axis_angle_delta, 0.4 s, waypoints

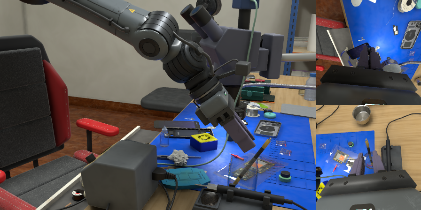R 669 -214 877, 58 29 -76, 45 -89 0, 26. L 339 171 929, 0 0 -100, 100 5 0, 9. Base. Camera 946 -873 1160, -59 76 -29, 79 62 2

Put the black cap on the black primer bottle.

right position: -6.4 0.1 2.0; rotation: -0.03 0.03 1.00 0.6; gripper: 3.1
left position: 0.0 -0.1 0.0; gripper: 0.0
base: 0.0 0.0 0.0
